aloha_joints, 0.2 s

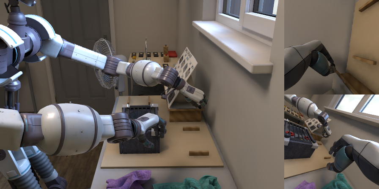R joints 88 76 -99 113 129 -11 -55, 631 -267 1036, 32 35 -88, 59 66 47, 36, tips 21 29 153, 34 86 155, 9 86 154. L joints 69 29 -64 85 16 -63 8, 887 143 990, 40 51 -76, -81 58 -4, 5, tips 21 -37 154, 24 -72 155, 9 -54 85. Torso joints 552. Base. Camera 607 -1193 1588, -2 93 -37, 100 1 -3
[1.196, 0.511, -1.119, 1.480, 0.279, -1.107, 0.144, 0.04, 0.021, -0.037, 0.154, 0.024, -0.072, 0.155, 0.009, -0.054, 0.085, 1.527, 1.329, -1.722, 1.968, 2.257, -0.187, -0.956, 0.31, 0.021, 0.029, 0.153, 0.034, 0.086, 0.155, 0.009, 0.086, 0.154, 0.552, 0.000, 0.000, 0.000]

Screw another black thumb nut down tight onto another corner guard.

[1.251, 0.450, -1.102, 1.507, 0.238, -1.325, 0.230, 0.00, 0.023, -0.047, 0.151, 0.026, -0.062, 0.152, 0.009, -0.054, 0.081, 1.530, 1.331, -1.722, 1.969, 2.257, -0.188, -0.955, 0.31, 0.021, 0.029, 0.153, 0.034, 0.087, 0.155, 0.009, 0.087, 0.155, 0.551, 0.000, 0.000, 0.000]
